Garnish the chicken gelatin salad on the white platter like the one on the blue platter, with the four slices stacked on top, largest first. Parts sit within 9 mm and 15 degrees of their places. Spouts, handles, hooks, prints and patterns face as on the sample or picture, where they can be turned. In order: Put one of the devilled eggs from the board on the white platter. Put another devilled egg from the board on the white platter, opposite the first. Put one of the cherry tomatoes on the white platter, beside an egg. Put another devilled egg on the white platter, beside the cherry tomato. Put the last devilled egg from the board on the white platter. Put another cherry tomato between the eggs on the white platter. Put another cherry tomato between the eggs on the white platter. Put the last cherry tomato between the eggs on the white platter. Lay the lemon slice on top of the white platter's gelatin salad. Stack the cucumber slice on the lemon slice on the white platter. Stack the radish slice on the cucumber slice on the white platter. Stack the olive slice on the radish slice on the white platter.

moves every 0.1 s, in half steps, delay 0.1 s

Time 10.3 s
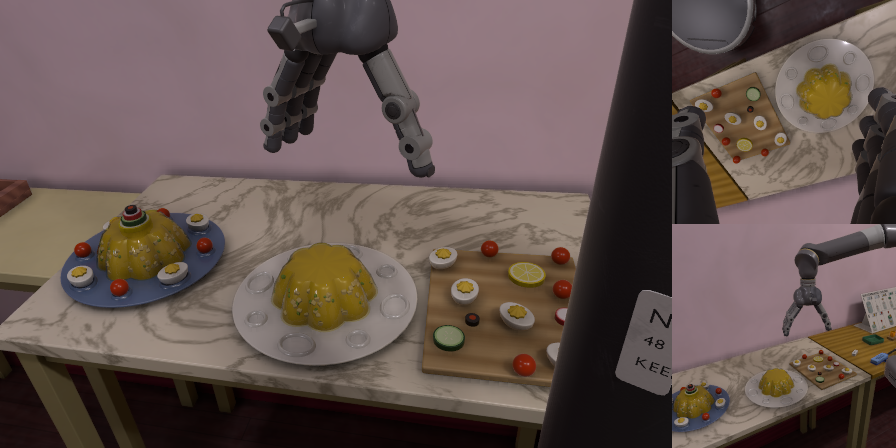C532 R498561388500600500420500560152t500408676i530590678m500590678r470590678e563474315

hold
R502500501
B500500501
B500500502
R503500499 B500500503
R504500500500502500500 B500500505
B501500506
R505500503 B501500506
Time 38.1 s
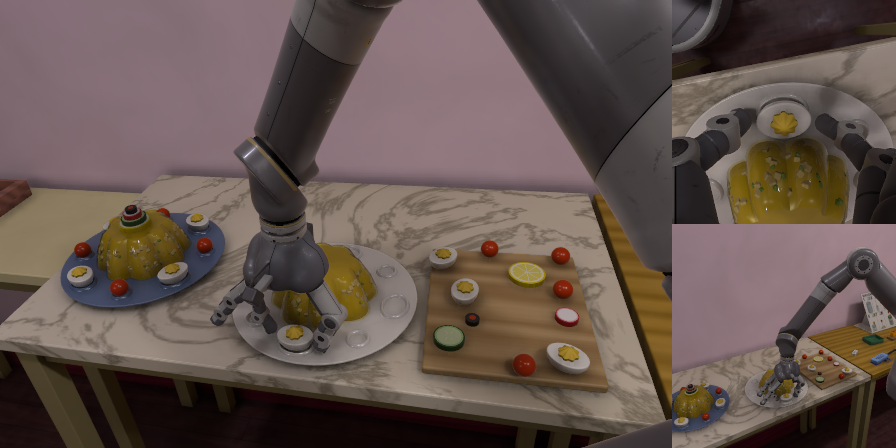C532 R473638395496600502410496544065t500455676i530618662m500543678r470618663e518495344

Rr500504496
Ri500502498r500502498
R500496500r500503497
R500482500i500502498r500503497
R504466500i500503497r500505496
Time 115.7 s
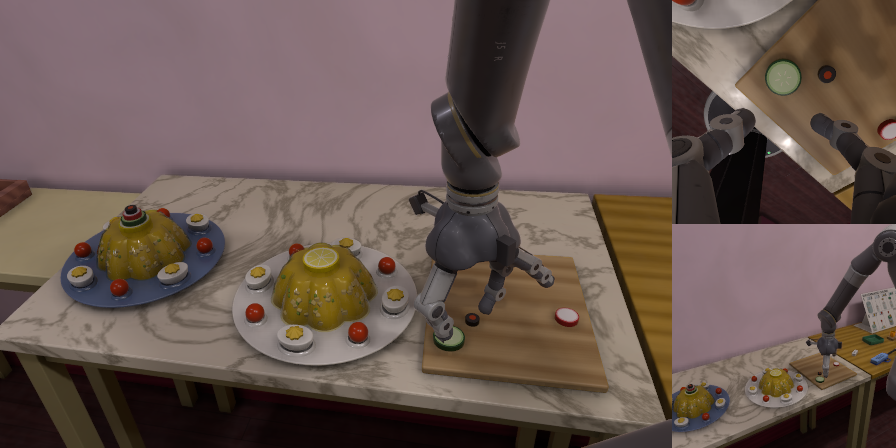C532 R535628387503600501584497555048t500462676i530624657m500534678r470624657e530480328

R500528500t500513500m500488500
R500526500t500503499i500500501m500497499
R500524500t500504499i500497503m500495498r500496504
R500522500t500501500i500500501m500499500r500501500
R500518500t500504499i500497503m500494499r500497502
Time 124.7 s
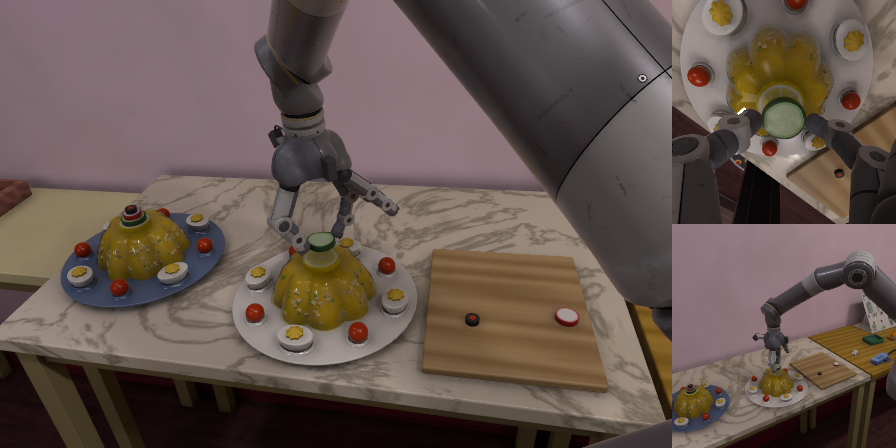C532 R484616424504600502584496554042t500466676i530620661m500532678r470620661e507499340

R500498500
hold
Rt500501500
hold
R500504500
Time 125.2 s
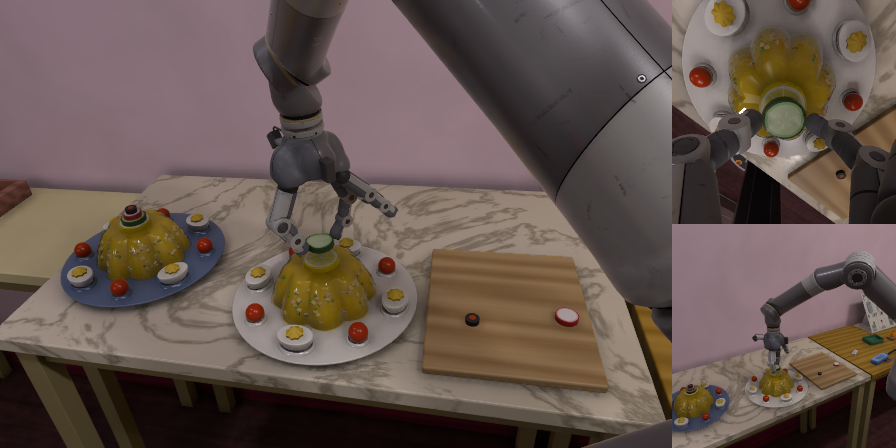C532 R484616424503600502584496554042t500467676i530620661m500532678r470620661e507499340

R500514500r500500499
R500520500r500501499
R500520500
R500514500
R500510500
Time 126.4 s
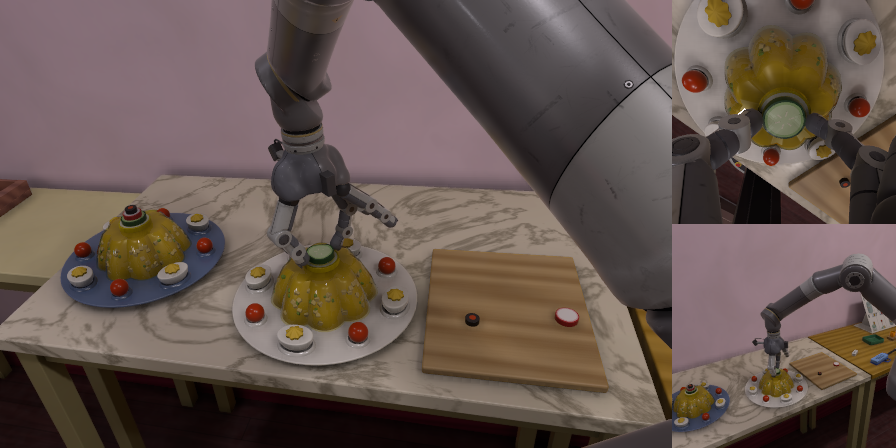C532 R483621424503600502584496554042t500466676i530618663m500532678r470621660e506501342

Rt500497500m500503500
Rt500496500m500505500
Rt500494500i500505496m500505500r500501499
Ri500506495r500502498
hold
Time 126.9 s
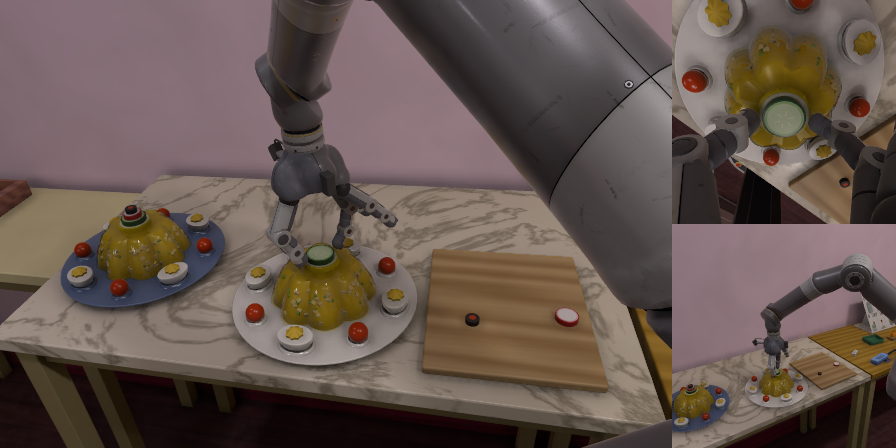C532 R483621424503600502584496554052t500462677i530618663m500537678r470622659e506501342

Ri500505495r500502498
hold
Rt500500499i500504496r500501499
R500498500
R500488500i500505496
R500474500i500505496
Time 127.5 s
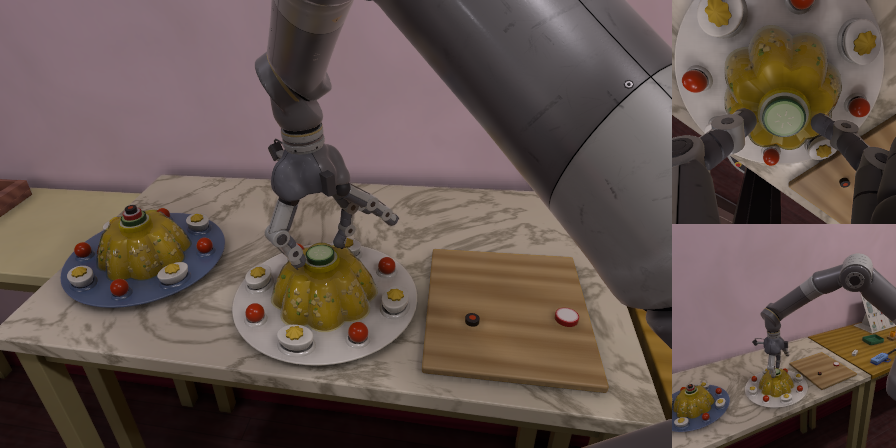C532 R483620424503600502584496554055t500460676i530620661m500538678r470624657e506501341

R517472493i500505496
R549480486i500502498
R576488478
R590494474
R593498471
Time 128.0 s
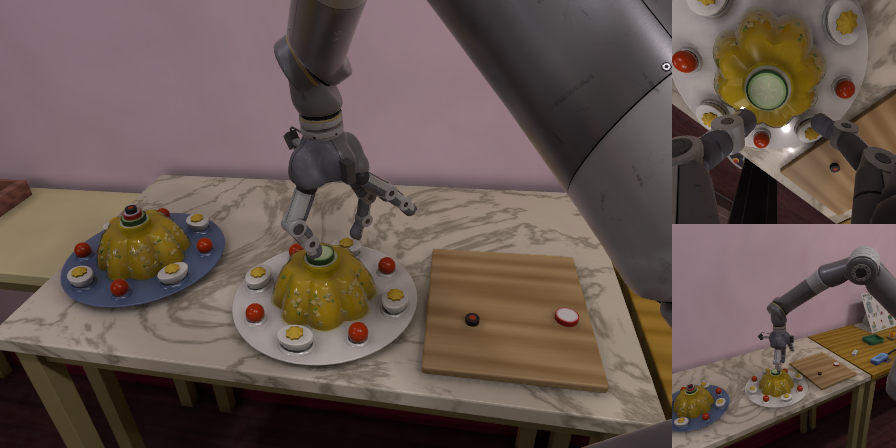C532 R496615420503600502584496555055t500460676i530625657m500538678r470624657e514492337

R593500471
R595500472500500500500
R595500472
R595500472e534478487
R595500472
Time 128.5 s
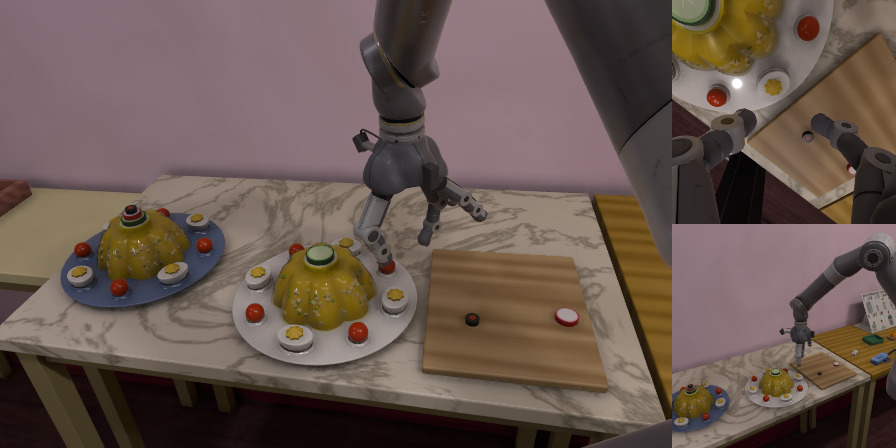C532 R522615413502600502584497555055t500460676i530625657m500538678r470624657e526484333

R593500471
R595500472
R595502472
R595504472
R592508473
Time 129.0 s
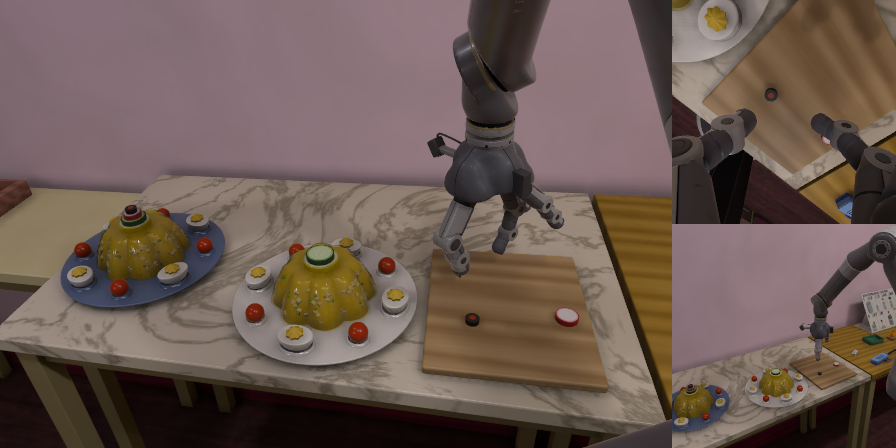C532 R549615405502600502584497555055t500460676i530625657m500538678r470624657e538479331

R592512473
R592516473
R591520472
R576528478
R554536484
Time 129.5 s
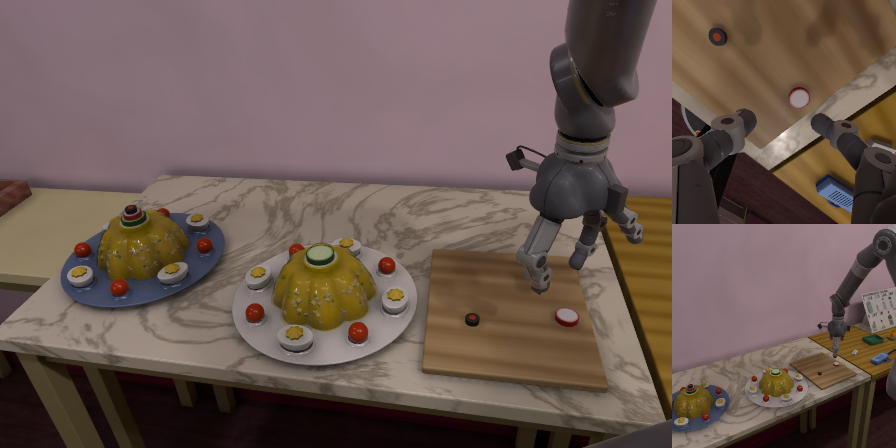C532 R574620397502600502584497555055t500460676i530625657m500538678r470624657e547479335

R530532491
R511514497
hold
hold
hold
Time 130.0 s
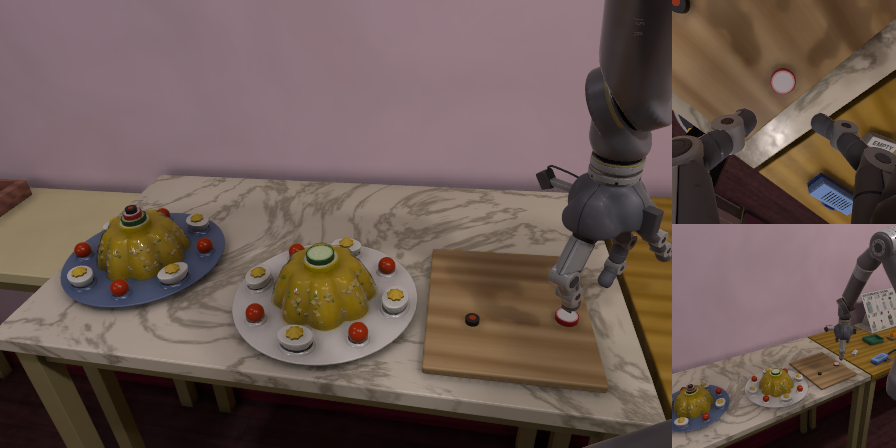C532 R580625396503600502584497555055t500460676i530625657m500538678r470624657e549480338

R500510500t500508500m500491499
R500518500t500511500m500487499
R500526500t500512500m500488500
R500528500t500511500m500488500
R503528499t500511500m500489500
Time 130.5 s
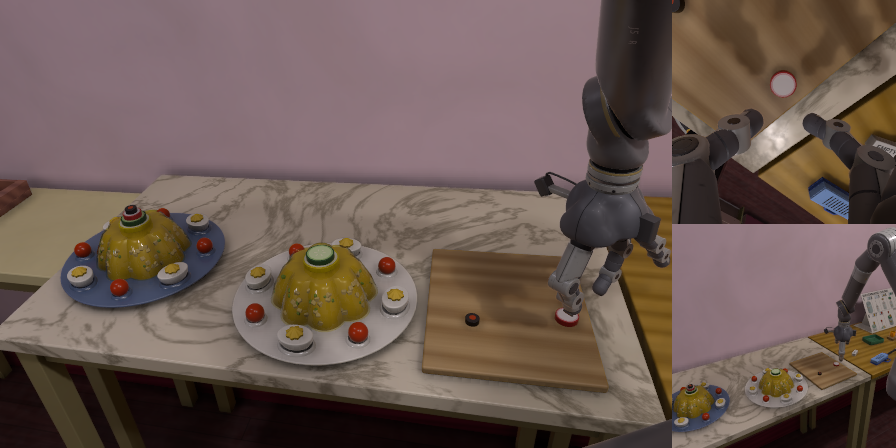C532 R580630396503600502584497555034t500470676i530625657m500527678r470624657e549483342

R501530498t500501500i500499500m500498500
R501528498t500503500i500495504m500496499r500496504
R500524500t500504500i500501500m500497500r500501500
R500520500
R500514500t500504500
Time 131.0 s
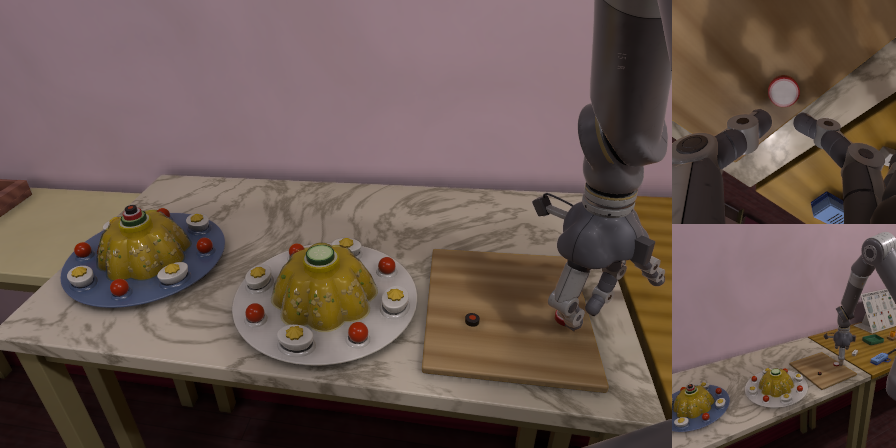C532 R580637396503600502584497555020t500476676i530622659m500519678r470623658e550486346

R500510500i500501500m500497499r500499500
R497508501t500502499i500495505m500496498r500498502
R492504510t500501500i500499501m500498500r500501498
R484500521t500502499i500497502m500497499r500501499
R475498534i500498502m500498500r500499500
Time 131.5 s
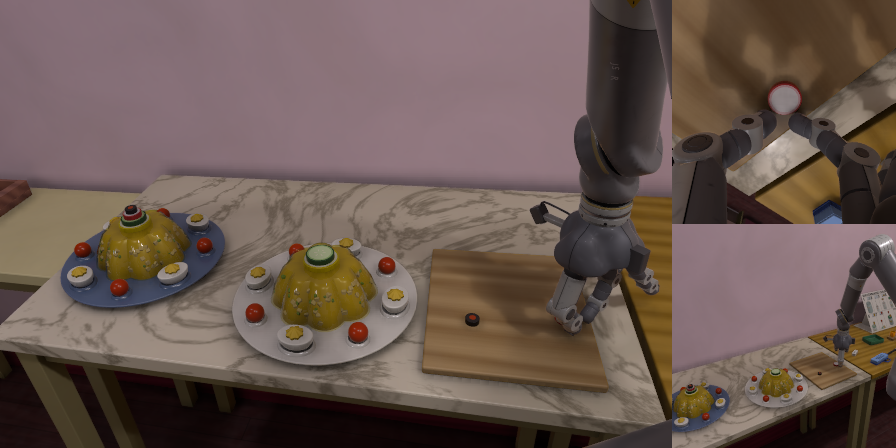C532 R579639397503600502584497555011t500480675i530622660m500515677r470620661e549488349

R465500543t500501501i500504497m500502501r500505496
R460500549t500501500i500504496m500499500r500505496
R457500554t500500501i500505495m500503501r500505496
R454500555i500504496m500503501r500505496
R454500555i500503497
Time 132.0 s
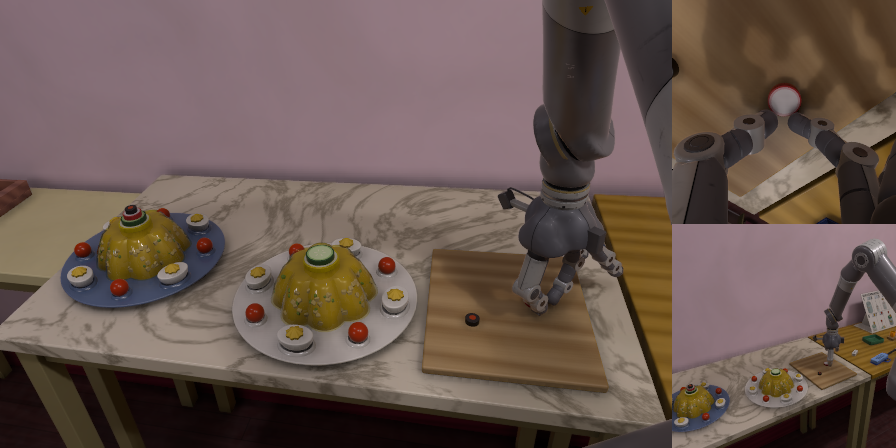C532 R570639409503600502584497555009t500482675i530620661m500514677r470622659e543492352

R457500554
R456500556r500502498
R456500556i500503497
R454500555i500503497
R455500553i500503497r500503497
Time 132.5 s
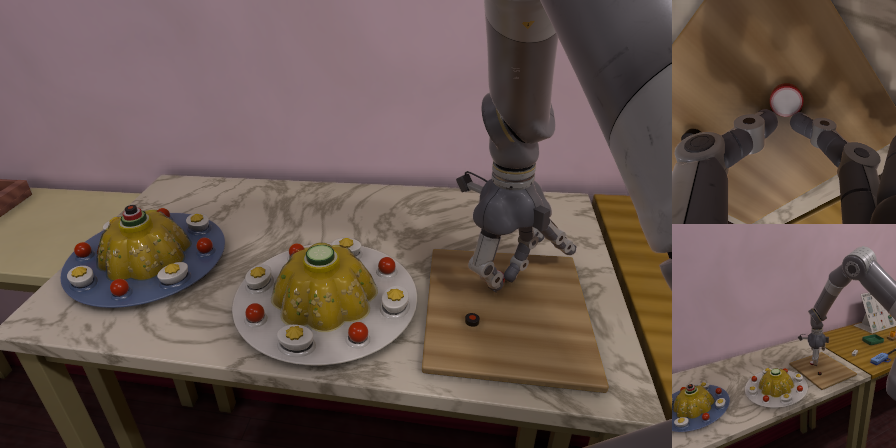C532 R556639425503600502584497555012t500481676i530618663m500517678r470623659e533500358

R457500554i500503497
R456500556
R457500554i500505496
R461500547
R467500539
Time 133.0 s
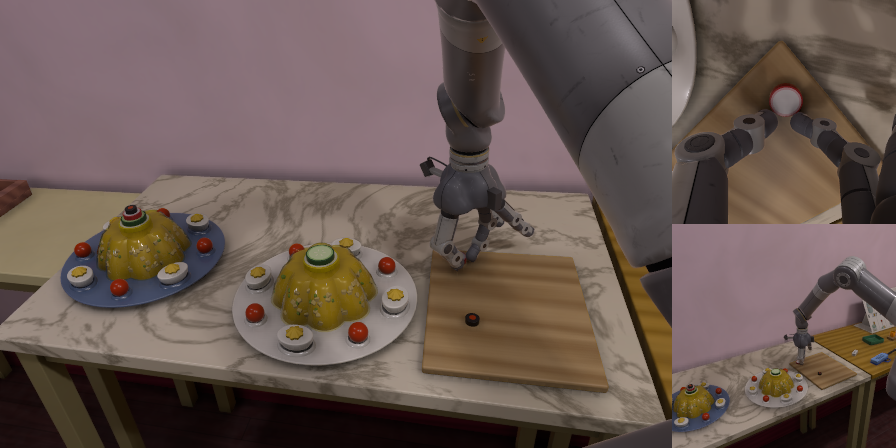C532 R543639440503600501584497555012t500481676i530617664m500517678r470622659e528509363

R477500529i500505496
R485500519i500505496
R492500510
hold
hold
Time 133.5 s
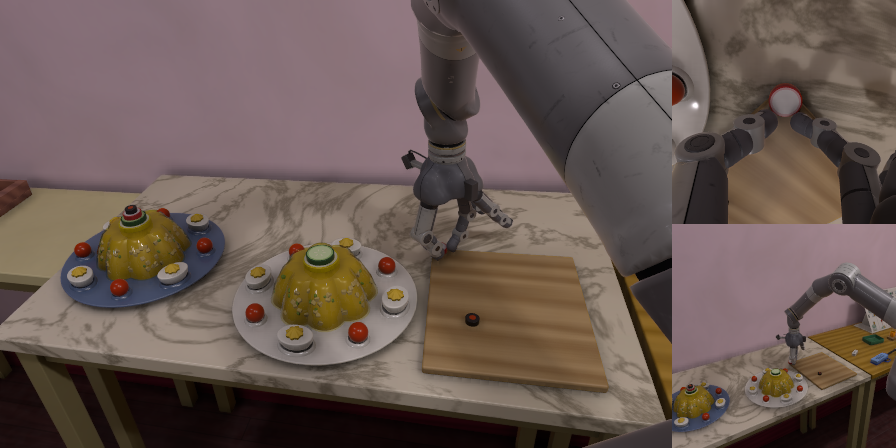C532 R538639446503600502584497555012t500481676i530623658m500517678r470622659e526513365

R502500501t500496500i500502498m500504500
R499500502t500487500m500512500
R496500507t500486500m500513500
R494500511i500503497
R495500513
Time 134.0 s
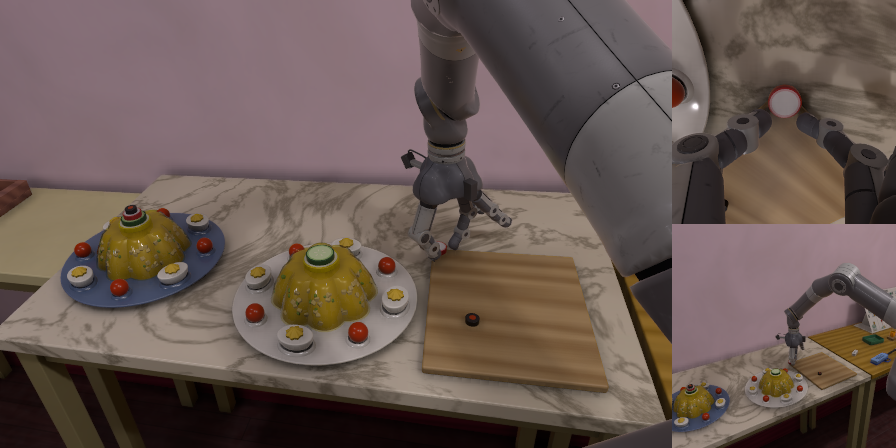C532 R538639447503600502584497555030t500473676i530623659m500526678r470622659e526513366

R494500515
R493502512
R494502511
R497506505
R499508502
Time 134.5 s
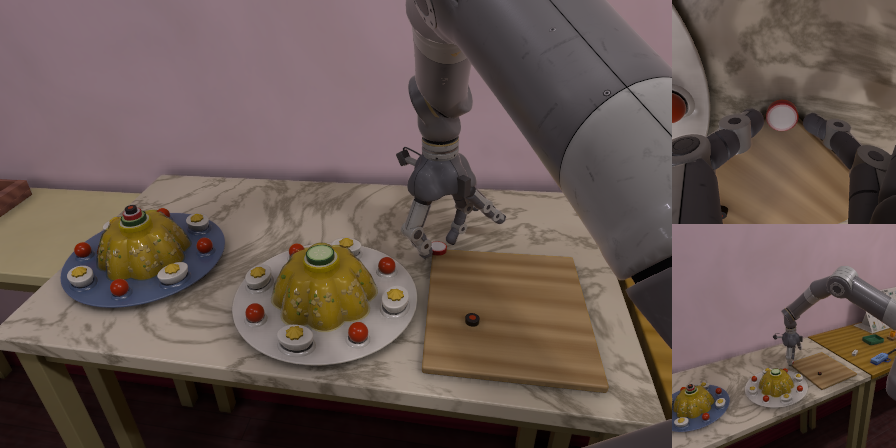C532 R536640451503600502584496555040t500467676i530623659m500530678r470622659e526516367

R500506500
hold
hold
Rt500505500i500502498m500496500r500502498
Rm500495500
Rt500505500m500495500
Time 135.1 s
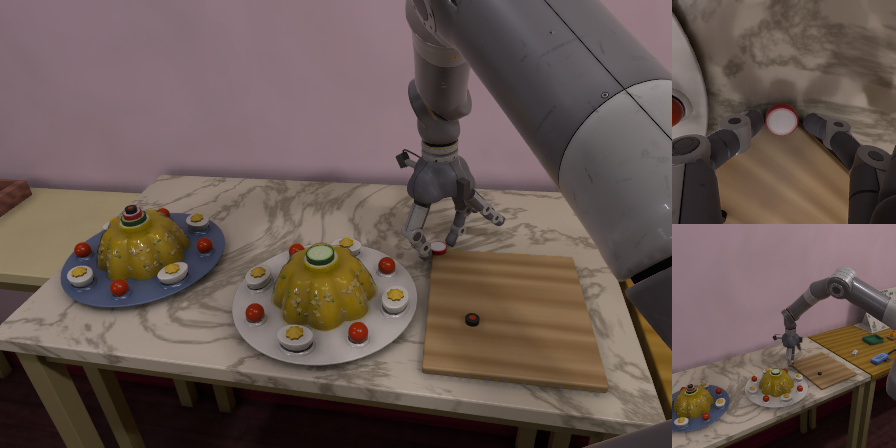C532 R536641451503600502584497555037t500469676i530622659m500529678r470622659e526517368

Rt500501500i500502498m500498500r500502498
Rt500501500i500502498m500498500r500502498
Ri500501499m500498499r500501499
hold
R500490500t500502499
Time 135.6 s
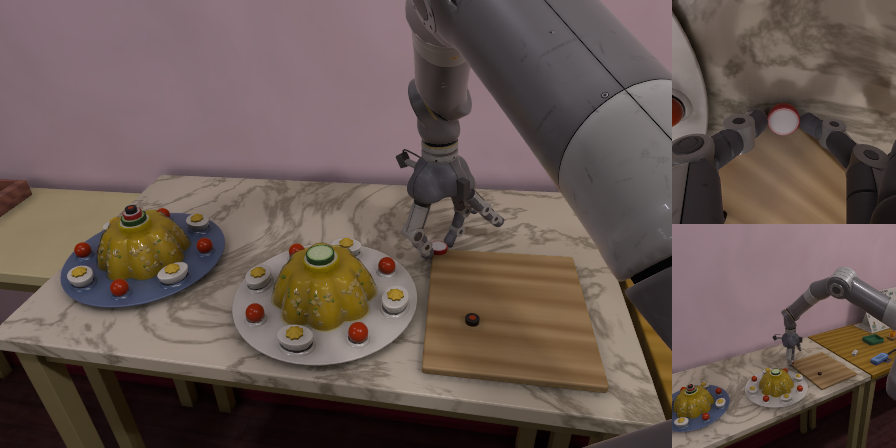C532 R536641451503600502584497555031t500471676i530620661m500526678r470620661e526517368

R500478500
R498462499m500499500
R495448497t500501500
R484430491m500498500
R472422485
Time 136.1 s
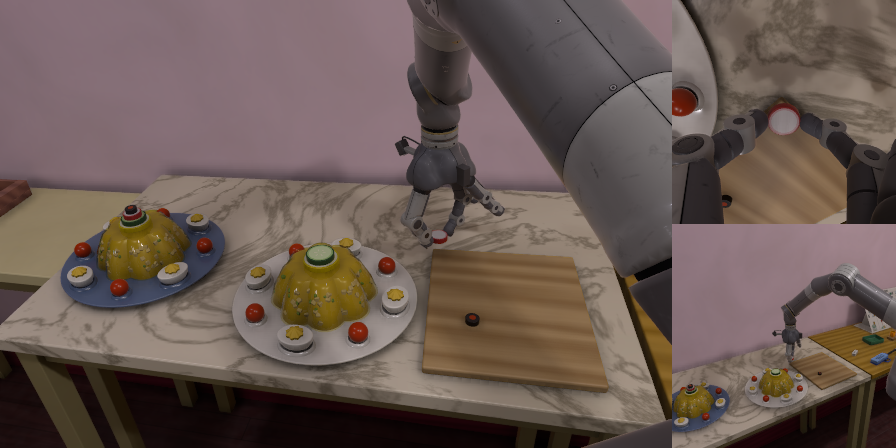C532 R535631450503600502584496555031t500472676i530620661m500526678r470620661e526510363

R454420475
R439426469
R424438463
R416456458
R412476456e461484458
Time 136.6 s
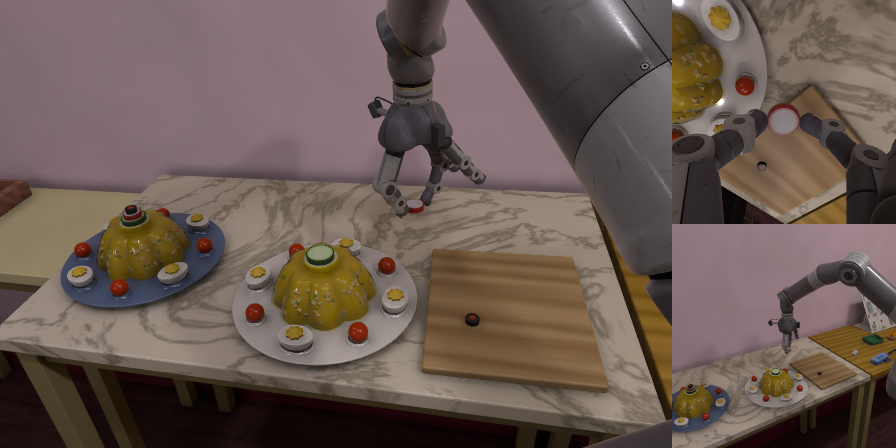C532 R522612443503600503584496555031t500471676i530620661m500526678r470620661e521500352

R407490454
R405500453
R409504455
R418508458
R431510464
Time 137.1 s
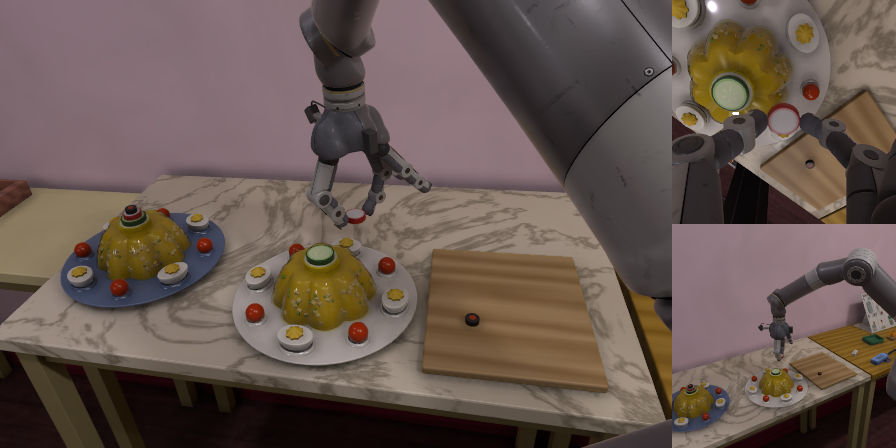C532 R494610429503600502584496555031t500471676i530620661m500526678r470620661e509497340

R450516475
R467520484
R486514492
hold
R500500500
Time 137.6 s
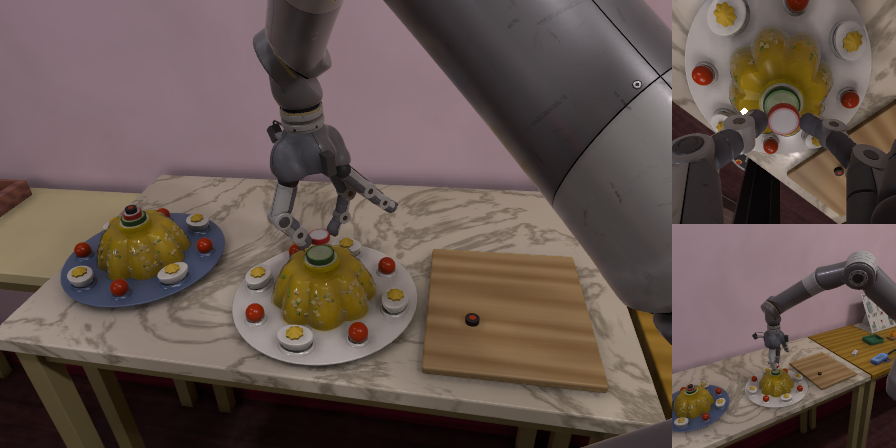C532 R484613424503600502584496555031t500471676i530620661m500526678r470620661e506499338

hold
hold
R500508500
R500516500
R500520500
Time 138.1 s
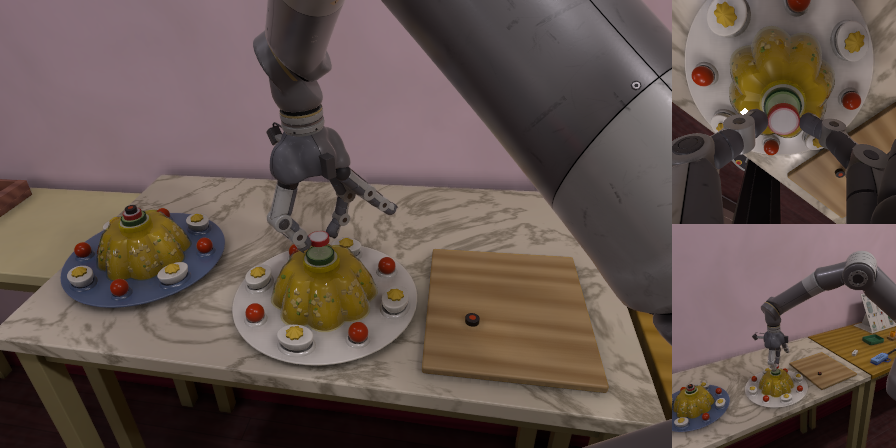C532 R484615424503600502584497555031t500471676i530620661m500526678r470620661e505500339

R500518500
R502512501
R502506501
R500504500
hold
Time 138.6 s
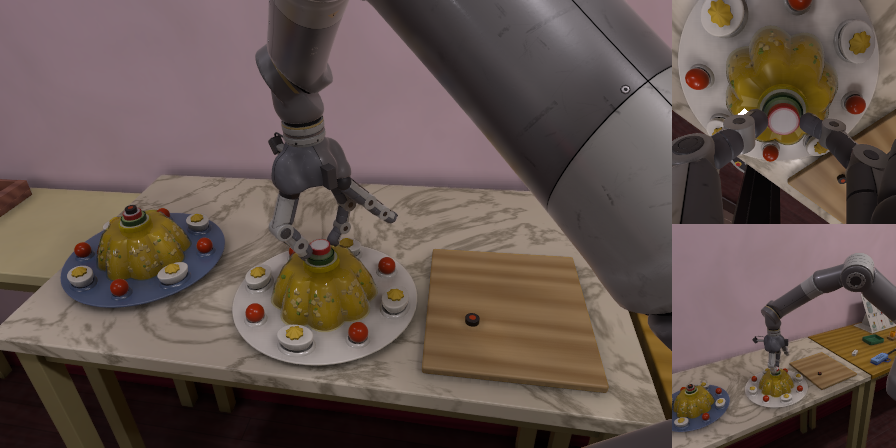C532 R484618424503600502584497555031t500471676i530620661m500526678r470620661e505501340

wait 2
Rt500501500i500501499m500499500r500501499
Rt500499500i500501500m500499500r500501500
Rt500498500m500502500
Rt500497500i500501499m500503500r500501499
Rt500496500i500501500m500505500r500500501
Rt500496500i500502499r500502499
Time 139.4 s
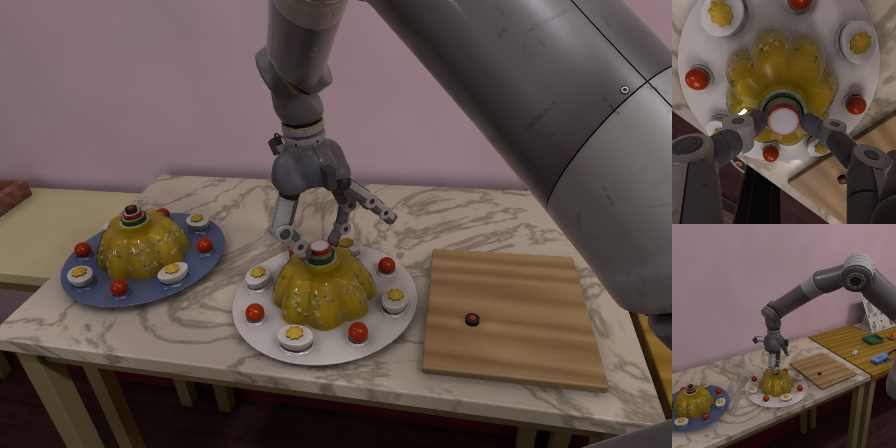C532 R484618424503600502584497555035t500469676i530620661m500528678r470620661e505501340

Ri500503498m500503500r500503498
Ri500503497r500504497
Ri500503497
R501498498r500502498
R501492498i500505496r500502498
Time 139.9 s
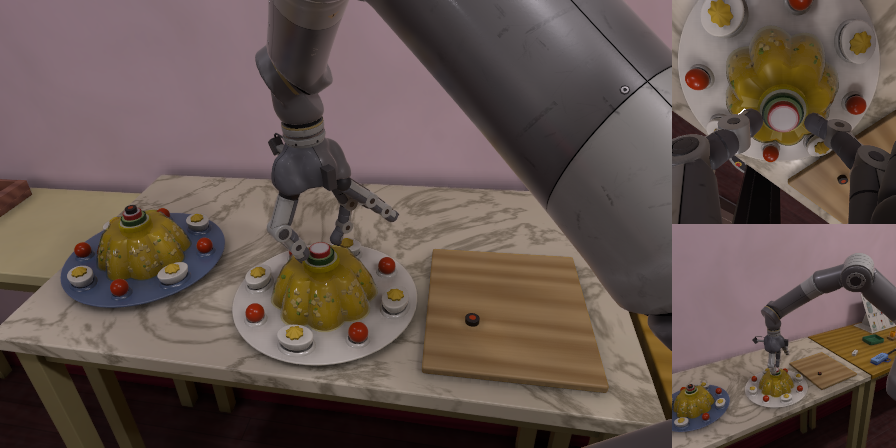C532 R484618424503600502584497555042t500466676i530621661m500531678r470623658e505501340

R500482500
R500476500i500504496
R500474500i500501499
R500478500
hold
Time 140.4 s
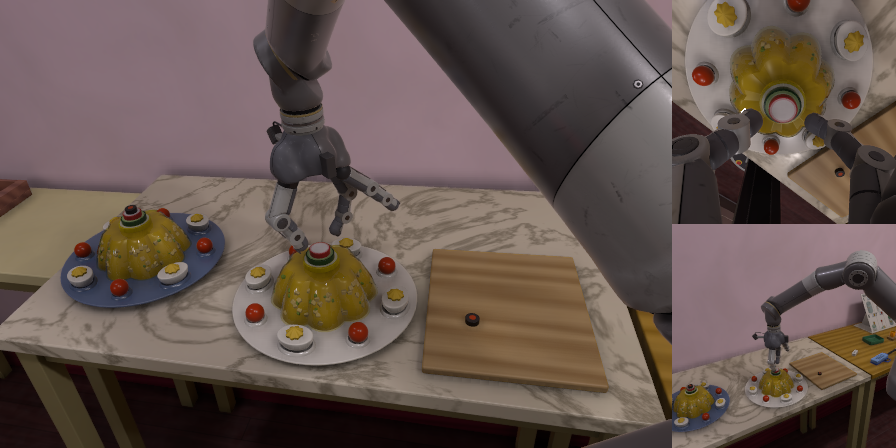C532 R484612424503600502584497555042t500466676i530625657m500531678r470624657e506498338

hold
hold
Rt500497501m500503501
Rt500483505m500517504
Rt500462505m500538504
Rt500449500m500550499
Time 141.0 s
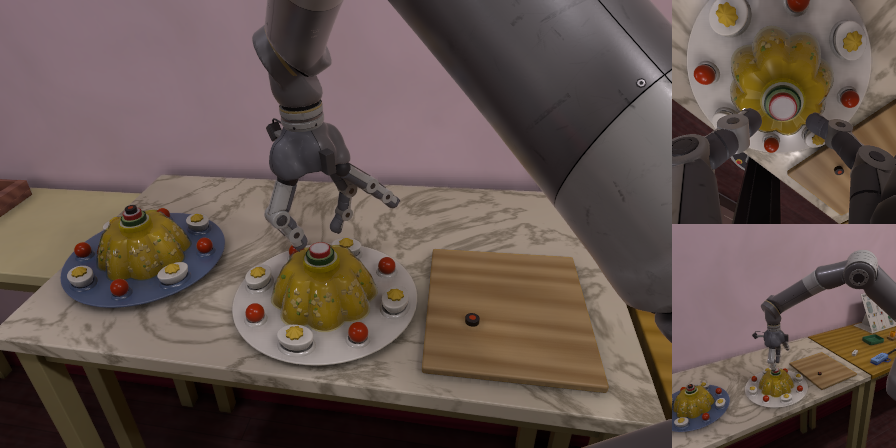C532 R484612424503600502584497555059t500458679i530625657m500541681r470624657e506498338

Rt500458497m500543496
Rt500475495
Rt500484495m500511497
Rt500491497
Rt500495498m500501499
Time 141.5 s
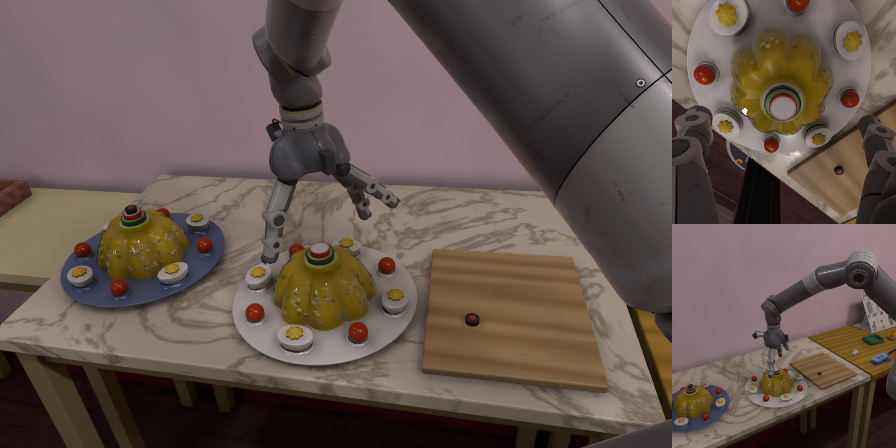C532 R484612424503600502584497555152t500410677i530625657m500590679r470624657e506498338

R508500498t500507499m500492499
R520500493t500512500m500488500
R528500490t500511500m500489500
R532500488t500509499m500489500
R534500489t500508499m500489499
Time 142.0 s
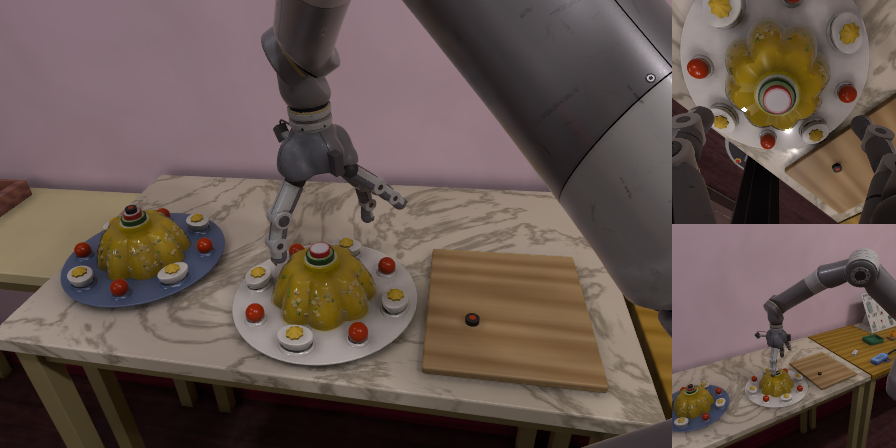C532 R488613422503600502584497555136t500419677i530625657m500578678r470624657e509496337

R534500487t500507499m500489499
R534500487t500507500m500489500
R533502486t500507500m500487500
R532504488t500507500m500487501
R534504489t500508500m500488500
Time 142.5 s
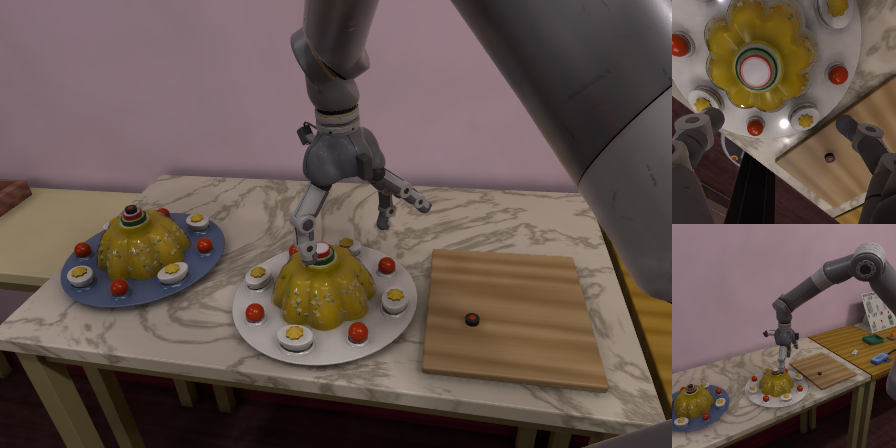C532 R498613419503600502584497555108t500429676i530625657m500560678r470624657e513491335

R534504489t500509500m500488499
R534502489t500509500m500488495
R533504486t500509500m500488489
R533506486t500510500m500487484
R532506488t500510500m500489487
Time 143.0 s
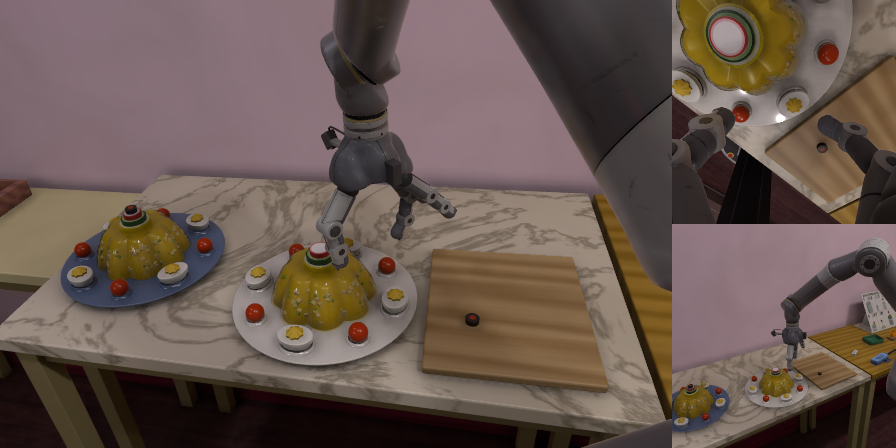C532 R507614415503600502584497555077t500440676i530625657m500540671r470625657e517488333

R534506489t500510500m500490493
R534506489t500511493m500490497
R532506488t500512489m500494499
R532508488t500512485m500494500
R532510488t500513487m500497500
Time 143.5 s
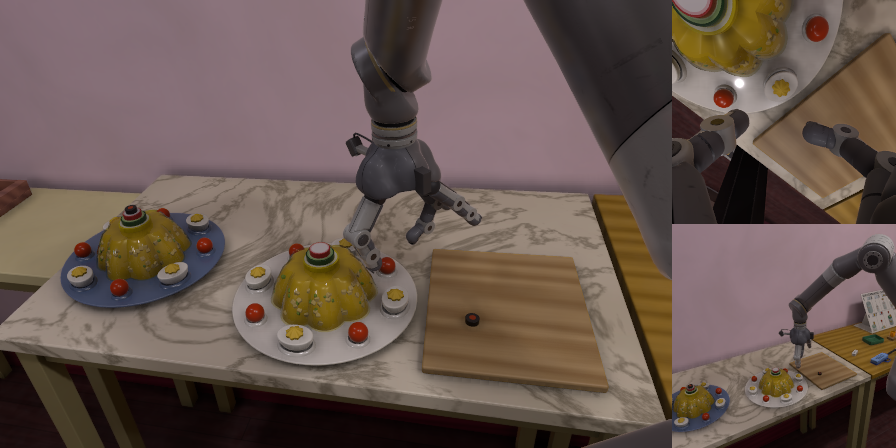C532 R516616412503600502584497555046t500457669i530625657m500526660r470625657e521486333

R532510488t500510491
R532510488t500507496
R532510488499500502500t500505499
R532510488t500505501
R531512490t500504500m500499499
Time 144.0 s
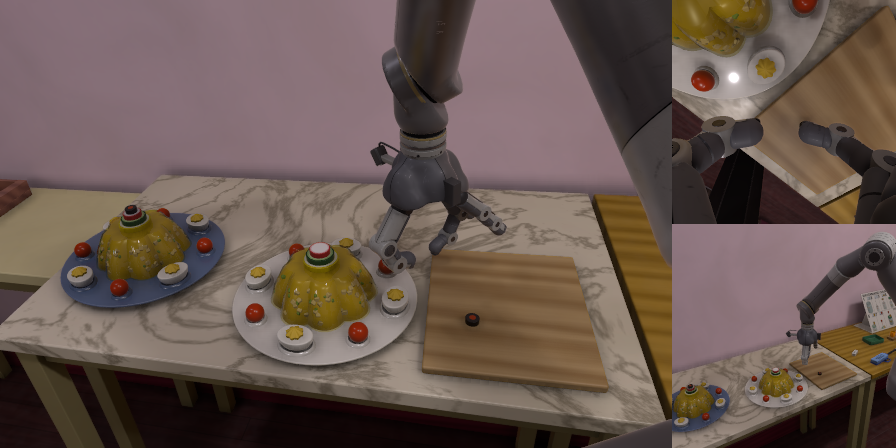C532 R525619409502600502584498555031t500470657i530625657m500524660r470625657e525484333

R529514489i500498502r500498502
R529516489t500503500i500499500m500499500r500501500
R531516490t500499500i500499501m500499500r500499501
R529518489t500499500i500499501r500498501
R526518489t500501500i500504496m500501500r500500499
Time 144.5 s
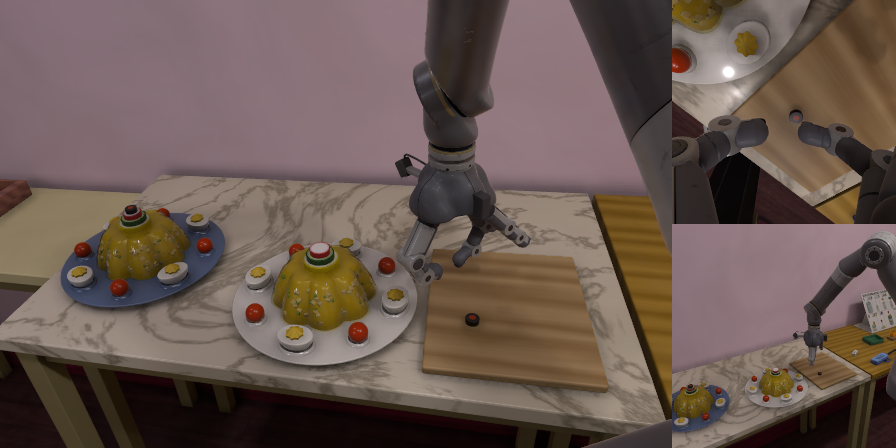C532 R533623406502600502584498555026t500473658i530622660m500523660r470624658e527484335

R526522489i500503497r500504497
R525524491r500503497
R521526491i500503497r500505496
R520528493i500504496r500502498
R515530494m500499500
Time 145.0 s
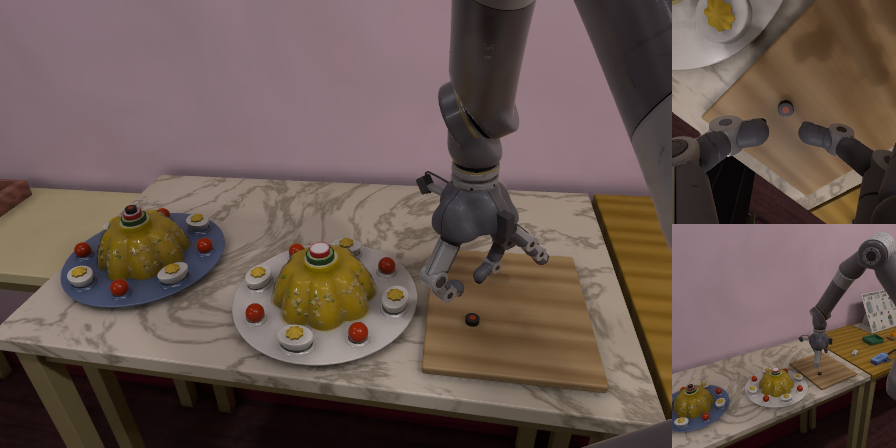C532 R540630403502600501584498555026t500474658i530622660m500524660r470624658e529486339

R509532496
R504526497
Ri500503497
hold
Ri500504496
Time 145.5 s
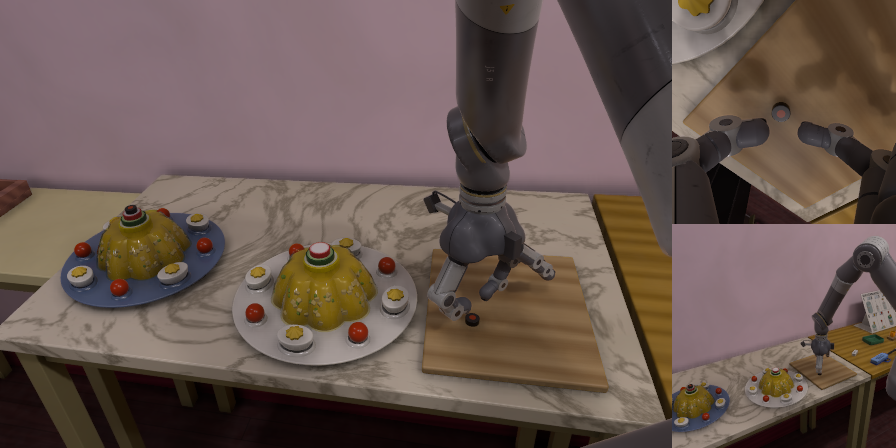C532 R542636402502600501584498555025t500474658i530622660m500523660r470625657e529488342

hold
R500508500
R500520500
R500526500
R501526503
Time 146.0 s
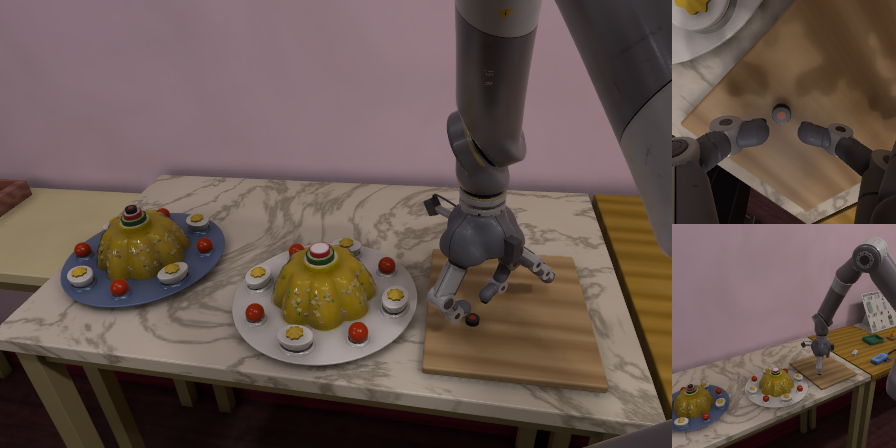C532 R542639402502600501584498555025t500474658i530621660m500523660r470625657e529490345

R500522500
R501516498
R500508500
hold
R500500500
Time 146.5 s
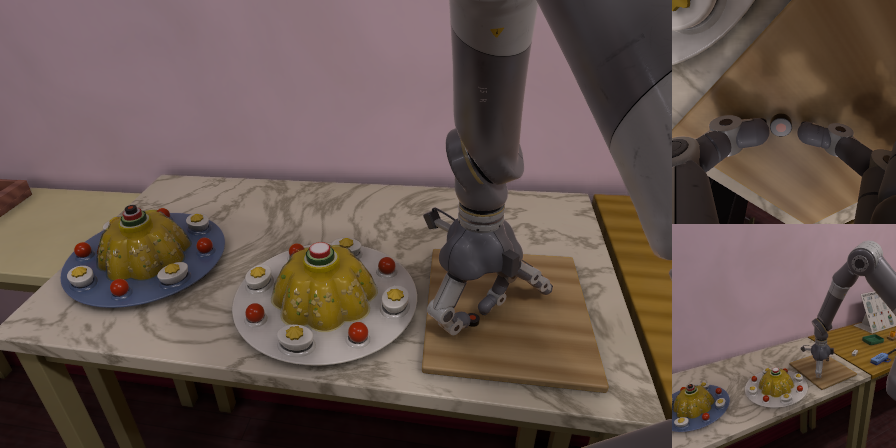C532 R542643402502600502584497555025t500474658i530621660m500523660r470625657e529492347

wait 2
Rt500505500i500503497m500495500
hold
Rt500505500m500495500
Rt500504500m500495500
Rt500503500m500495500
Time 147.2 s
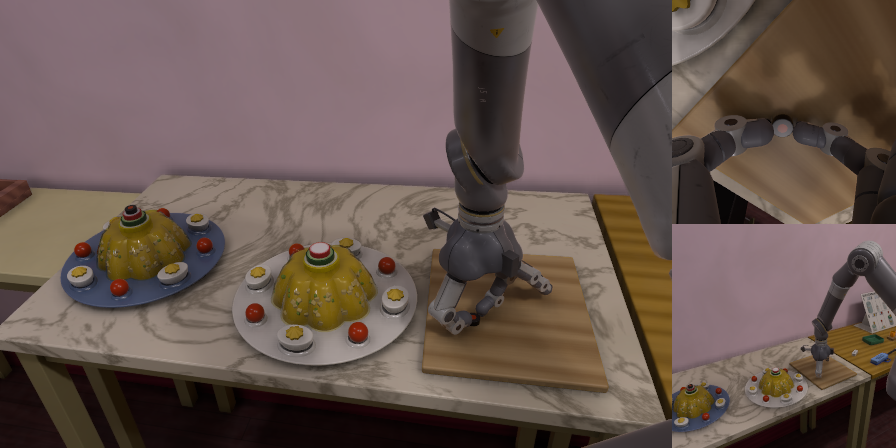C532 R542643402502600502584497555015t500479658i530621661m500517660r470625657e529492347

Rt500499500m500499500
Rt500499499i500503497m500499499r500498502
Ri500502498r500496504
Rt500501499i500501499m500498499r500495504
hold
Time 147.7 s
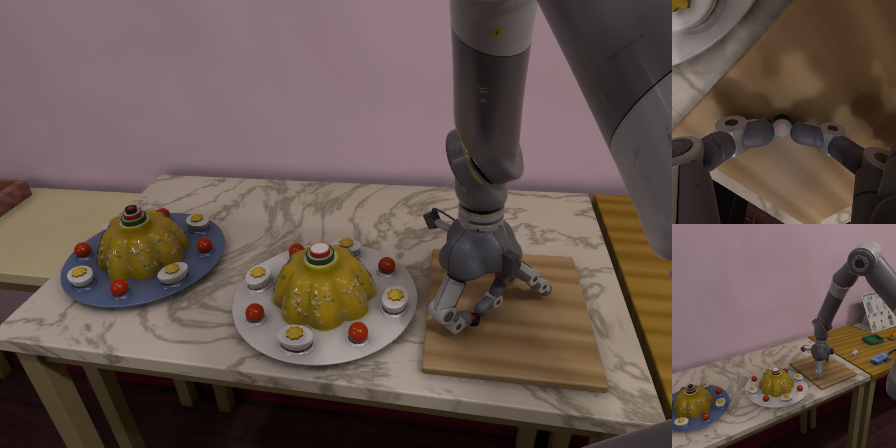C532 R542643402502600502584498555014t500479658i530619662m500516659r470622660e529492347

R500494500r500499501
R500486500i500502498r500498501
R500474500r500498502
R499460502r500498501
R492446502m500499500r500499501
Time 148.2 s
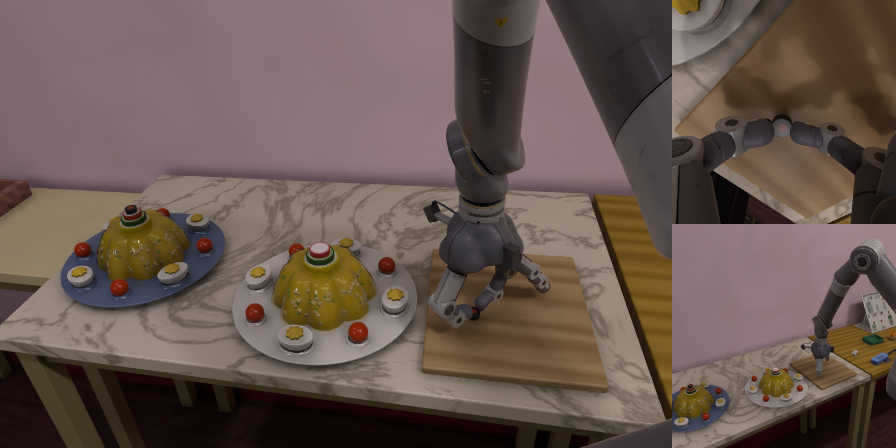C532 R542638402502600502584498555013t500479658i530616664m500516659r470618662e529489344

R483434507
R471426511
R456424517e486480456
R444430524
R430440528
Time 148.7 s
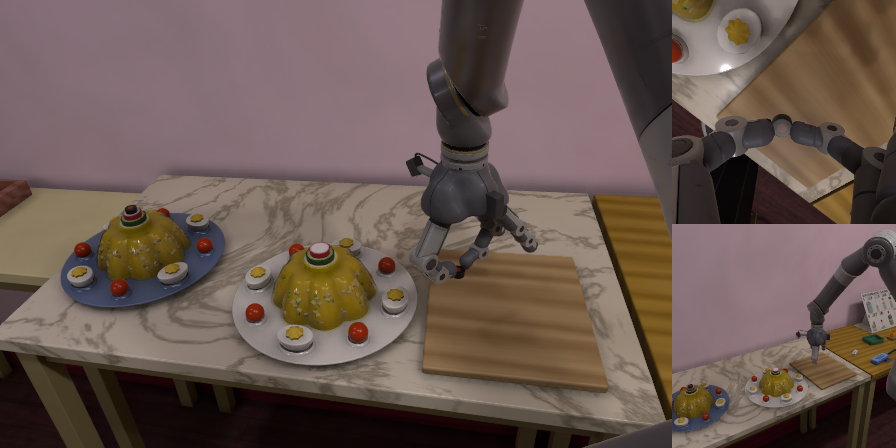C532 R534620405502600502584497555013t500479658i530616664m500516660r470618663e528483333

R422454530
R416470534
R410484535
R407494536
R410502535
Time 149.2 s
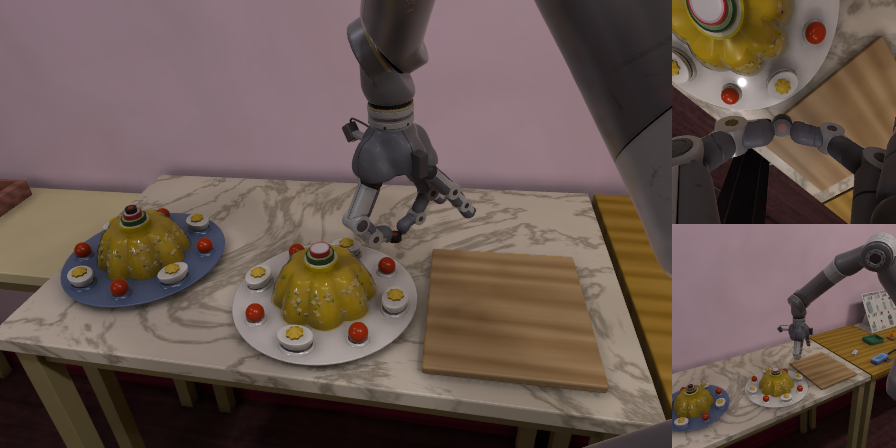C532 R508610415502600501584497554013t500479658i530616664m500516660r470617663e518487332

R413506534t500501500
R417508530
R428508527m500498499
R445512522
R465518515
